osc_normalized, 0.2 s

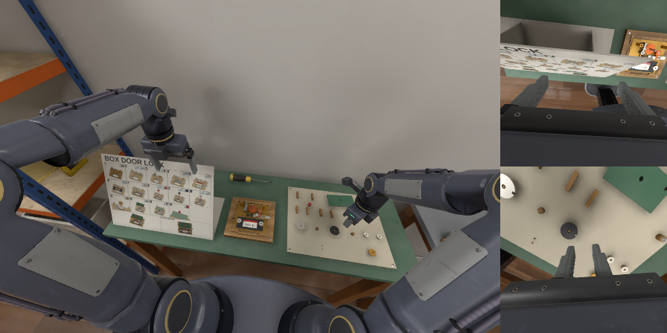R 406 -305 951, 0 0 -100, 66 -75 0, 27. L 404 299 1152, 0 0 -100, 0 -100 0, 110. Base. Camera 51 11 1590, 66 10 -74, 14 -99 0

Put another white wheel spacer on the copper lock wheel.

[-0.021, -0.276, -0.017, 0.005, 0.002, -0.173, 0.51, 0.000, 0.000, 0.000, 0.000, 0.000, 0.000, -1.00, 0.000, 0.000, 0.000]
